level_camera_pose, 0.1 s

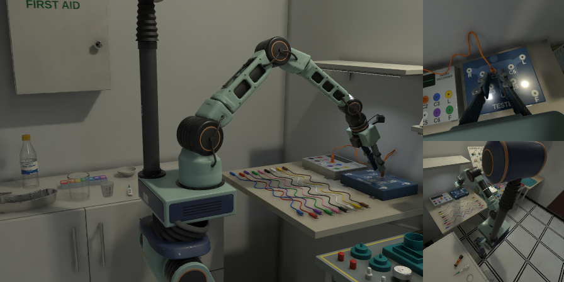R 619 468 1589, 49 84 22, 42 -1 -91, 21. Base. Camera 555, 0 23 97, 100 0 0
R655617647549584522542499409021 B500500500

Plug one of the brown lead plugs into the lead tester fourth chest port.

R648608644546587518548493412021
